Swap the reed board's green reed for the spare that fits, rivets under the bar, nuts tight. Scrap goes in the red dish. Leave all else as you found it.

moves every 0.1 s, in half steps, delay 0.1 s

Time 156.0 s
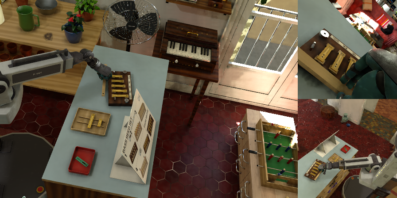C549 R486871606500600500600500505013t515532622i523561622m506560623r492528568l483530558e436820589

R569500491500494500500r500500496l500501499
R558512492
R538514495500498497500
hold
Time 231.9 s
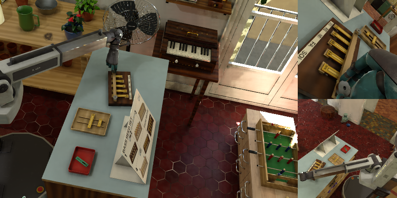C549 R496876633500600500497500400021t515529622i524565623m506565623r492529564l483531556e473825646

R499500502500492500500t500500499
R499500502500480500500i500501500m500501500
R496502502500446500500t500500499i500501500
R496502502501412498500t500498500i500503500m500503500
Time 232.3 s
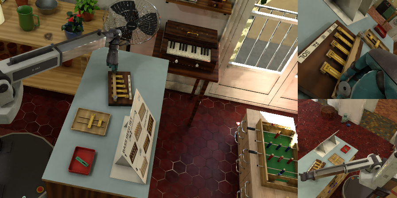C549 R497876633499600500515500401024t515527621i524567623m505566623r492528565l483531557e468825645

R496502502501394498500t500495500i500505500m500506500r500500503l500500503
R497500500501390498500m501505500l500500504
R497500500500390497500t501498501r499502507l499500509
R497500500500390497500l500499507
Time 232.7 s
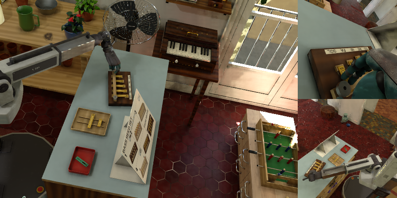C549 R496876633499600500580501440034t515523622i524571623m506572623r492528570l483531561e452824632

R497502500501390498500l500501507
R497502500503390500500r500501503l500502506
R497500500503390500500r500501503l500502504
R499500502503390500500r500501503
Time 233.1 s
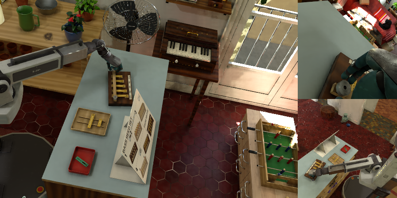C549 R496876633498600499599502515033t515524622i524572623m506572623r492531576l482532569e448824612

R499500502504390498500l500500502
R500500500504390498500
R500500500503390500500
R500500503504390501500
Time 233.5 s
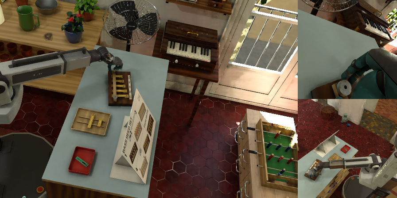C549 R496877633500600498559502581033t515524622i524572623m506572623r492531578l482532570e459824598

R500498503503390503500
R500498503503390503500
R500500503503390503500
R500500503503388503500
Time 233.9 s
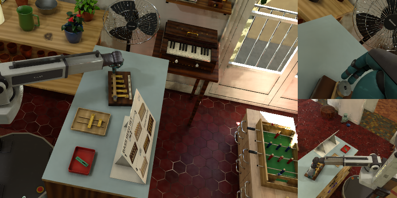C549 R496876633501600499484501599033t515524622i524572623m506572623r492531578l482532570e479824598

R500500503500390503500
R499500504500398503500
R499500504500434503500
hold
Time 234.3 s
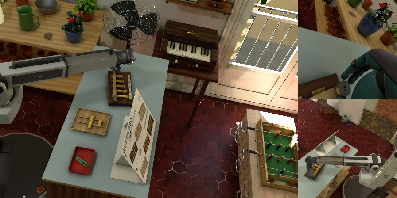C549 R497876633501600501426500568033t515524622i524572623m506572623r492531578l482532570e495824608

R497500500499494502500
hold
hold
R497502503t500503500i500498500m500499500
R497502503500502500500t500506500i500495500m500495500
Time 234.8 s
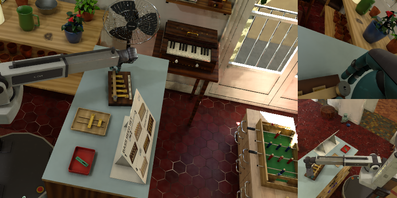C549 R497876633500600500425500566033t515524622i524572623m506572623r492531578l482532570e496824608

R497502503500504500500i500492500m500492500
R499502502500504500500t500505500i500495500m500495500
R499502502500508500500t500500499i500494499m500495500
R499502502500520500500t500505498i499497499m500498499
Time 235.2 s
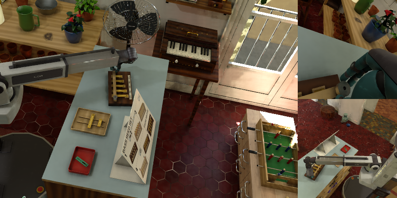C549 R497876633500600500426500568023t515528623i524566623m506566623r492531578l482532570e495825608

R497502500498554499500t501512496i499494499m500495498r500499497l501500498
R497502500498588499500t502519494i498491498m499492497r500499496l502499496
R497502500500604500500t503519494i498490498m499492497r500499496
R497502500501610498500m499491497r500499496l502500496
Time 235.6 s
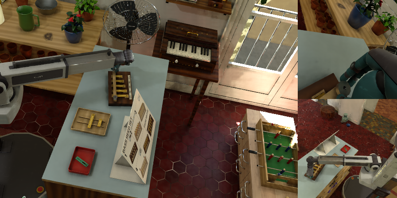C549 R497876633500600499463500593020t514529622i524565623m506565623r492530575l482531567e484824599

R496500502500610497500i498490498m500492497r500499496l502500496
R496500502500610497500r500499496l501499496
R497502503500610497500r500499496l501499496
R497502500500610497500t504518494r500499496l500499496
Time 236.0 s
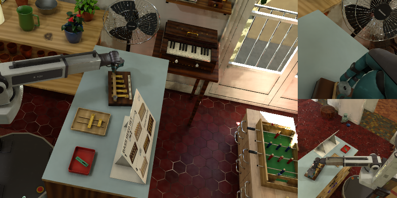C549 R497876633499600500540501591020t514530622i524565623m506565623r492529571l484530562e463824597

R496502502500608497500r500499496
R497502503498608499500t504517494r500499496l500500498
R497502503497610497500
R497502503497612497500i498489497r500500497l501501499
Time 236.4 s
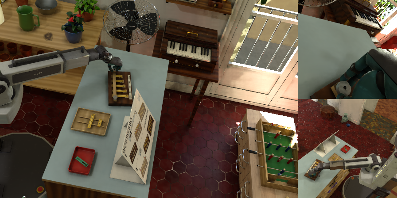C549 R496876633498600501593501536020t515530622i524565623m506565623r492528567l483530558e449824609

R497502503497610497500
R497502503497610497500
R497500503496610499500
R499500504497612500500r500501497
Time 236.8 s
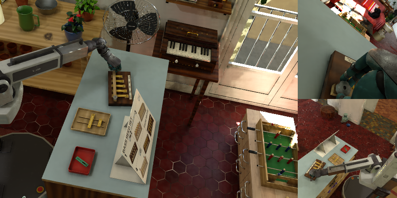C549 R496876633500600501591501459020t515530622i524565623m506565623r492528566l484531557e450825628

R499500504497610500500
R499500502497610500500
R499502502496610502500
R499500502496604502500
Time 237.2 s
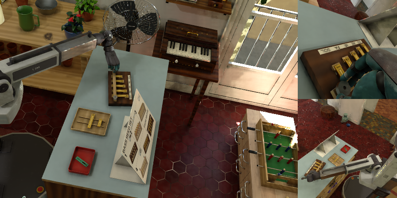C549 R496876633501600501535501406020t515530622i524565623m506564623r493529565l484531557e465825643

R499500502497566500500
R499500502499526502500
hold
hold
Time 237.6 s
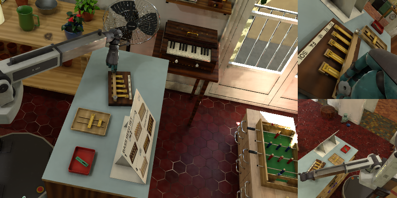C549 R496876633500600500496500400020t515530622i524565623m506564623r493529565l484531557e473825646

Rt502513496i499492499m500494498
R499500502500496500500t501505499i500497500m500498500r500500499l500500501
R499500502500492500500t500499500i500501500m500501500r500500499l501500500
R499502502500480500500r499500500l501500500
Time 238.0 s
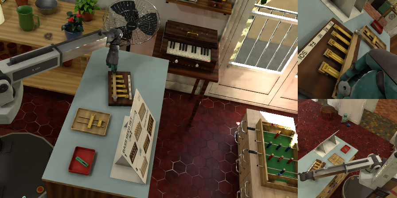C549 R496876633500600500498500400021t515529622i524565623m506565623r493529565l483531557e472825646

R497502503500446500500i500501500r499500500l501500500
R496502502500412500500t500500499i500501500m500501500r500500499l500500501
R496502502500394500500t500498500i500504500m500503500r500500499
R497500500501390498500t500495500i500505500m500505500r500500503l500500505
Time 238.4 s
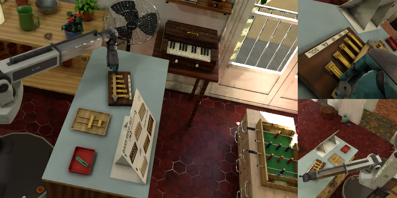C549 R496876633499600500542501409025t515527622i524567623m506567623r492529565l484531557e459825640

R497500500501390498500t500496500r499501507l500500505
R497500500500390497500r499501505l499501509
R497502500501390498500r500500503l499501506
R496500502503390500500r500501503
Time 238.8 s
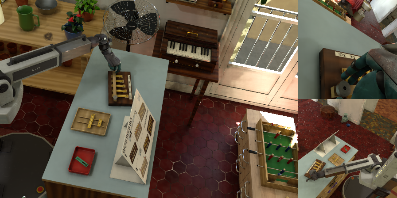C549 R496876633499600499594501466033t515523622i524571623m506571623r492529571l482531563e448824622

R497500500503390500500r500501503l500501502
R499500502504390498500r500501503l500501502
R500500500504390498500r500501503l500501502
R500500500503390500500r499501503l500501505
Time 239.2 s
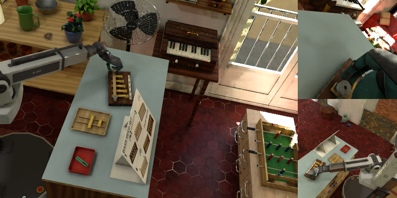C549 R496877633499600499590501543033t515523622i524572623m506571623r492530575l482532567e452824604

R499500502503390500500
R500500503504390501500
R500500503503390503500
R500500503503390503500
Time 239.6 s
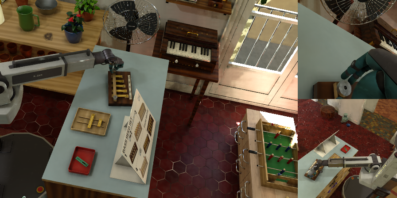C549 R496877633501600499533501594033t515523622i524572623m506571623r491531578l482533570e469824596

R500500503503390503500
R500498503502390504500
R499500502500390503500
R499500502500396503500
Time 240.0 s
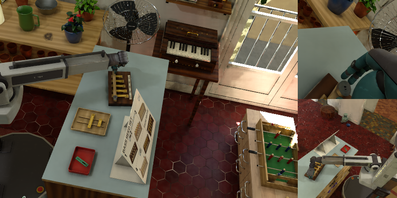C549 R497876633501600500456501590033t515523622i524572623m506571623r491531578l481533570e489824603

R499500504500434503500
R499500504500474503500
hold
R499500502499500502500
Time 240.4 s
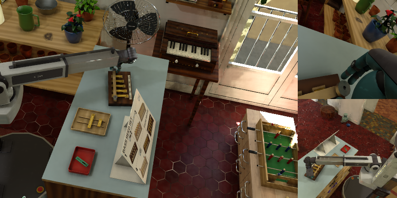C549 R497876633500600501425500566033t515523622i524572623m506571623r491531578l481533570e495825608

Rt500501500i499494499m500498500
R497502503t500505500i499491499m500495500
R496502502500502500500t500508500
Ri500500501m500495500
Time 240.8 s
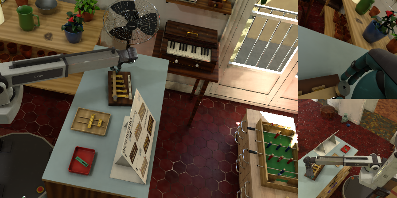C549 R497876633500600500425500566026t515526622i524566623m506568623r491531578l481533570e495825608

R499502502498504499500t500499500i500502500m500495500
R499502502498510499500t501501500i500500499m500497500
R499502502500520500500t501508498i500494499m500497499r500499498l501500499
R497502500500552500500t502514496i499491498m500495497r501499496l501499496
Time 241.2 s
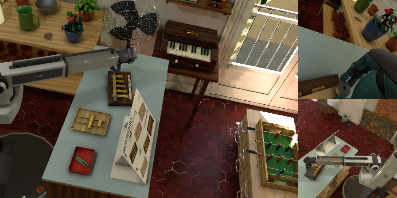C549 R497876633500600500429500570023t515527622i524567623m506565623r491531578l482533570e494825607

R497502500500588500500t501511497i499493499l502499496
R497502500500606500500t502512496i499493498m500494497r500499496l502499496
R497502500500610497500t503514495i499492498r500499496l502500496
R497502500500610497500t503516495i498491498m500493497r500499496l501499496
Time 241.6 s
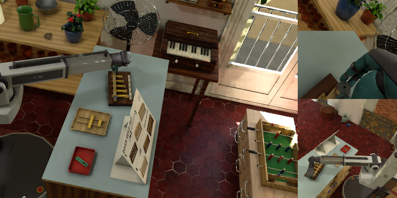C549 R497876633499600499482500598021t514529622i524565623m506565622r492530574l483531565e478824597

R496500502500610497500t503517494i498490498m500492497r500499496l501499496
R496500502500610497500r500499496l500499496
R496502502500610497500r500499496
R496502502500608497500r500499496l500500498
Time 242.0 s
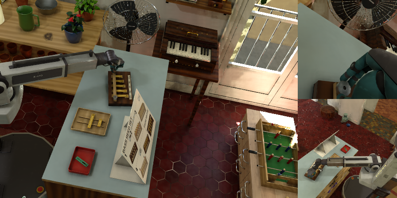C549 R497877633499600500558501582020t514530621i524565623m506565622r492529570l483530560e458824599

R496500502498608496500r500499496l501501498
R497500503497610497500
R497500503497610497500
R497500503497610497500t503516494r500500497
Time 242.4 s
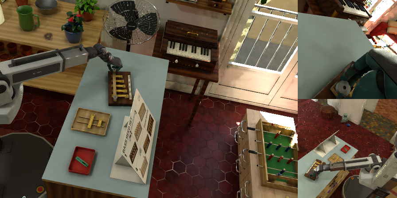C549 R496877633498600500599501517020t514530621i524565623m506565622r492528566l484531557e448824613

R497502503497610497500
R497500503497610497500
R499500504497610500500
R499500504497612500500
